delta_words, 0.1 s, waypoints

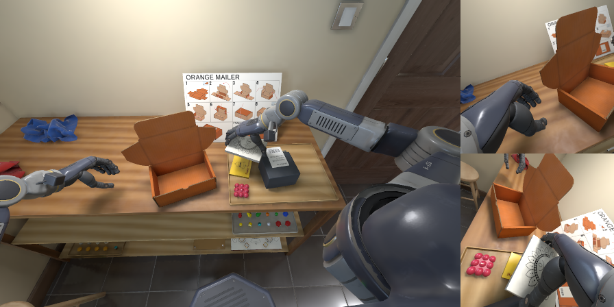R 55 480 440, 1 100 0, -92 1 40, 96, tips 15 -23 117, 21 118 117, 4 117 119, -12 117 116, -28 109 99. L -387 495 327, 40 90 17, 3 17 -99, 33, tips 15 -23 124, 21 -70 125, 4 -70 126, -12 -71 122, -27 -73 109. Base. Head -21 49. Camera 1413, 0 75 66, 100 0 0

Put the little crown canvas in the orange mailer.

R left 110 near 30 ccw 22t497508503i500486506m500492502r500492503l500501499 L right 1 up 1 close 1t500500500i500500500m500500500r500500500l501501500 B500499500 E503500
